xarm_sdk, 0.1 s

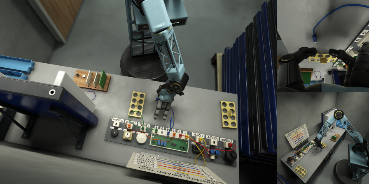R 659 -47 82, 0 -30 -95, 98 -20 7, 34, tips 0 -30 158, 30 124 158, 0 28 160, -30 125 157. Base. Camera 993 -208 1140, -36 3 -93, 15 99 -3
arm.set_servo_cartesian([658.8, -47.2, 81.8, 176.0, 17.1, 77.5])
arm.set_gripper_position(192)
arm.move_thumb(0.0, -30.0, 158.0)
arm.move_index(30.3, 123.6, 158.0)
arm.move_middle(0.0, 27.8, 159.7)
arm.move_ring(-30.3, 124.7, 156.6)
base.move(0.0, 0.0, 0.0)

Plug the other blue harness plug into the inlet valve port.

arm.set_servo_cartesian([637.4, -45.1, 59.3, 173.1, 26.8, 79.4])
arm.move_thumb(0.0, -29.2, 157.2)
arm.move_index(30.3, 125.6, 156.2)
arm.move_middle(0.0, 28.4, 159.6)
arm.move_ring(-30.3, 125.1, 156.3)
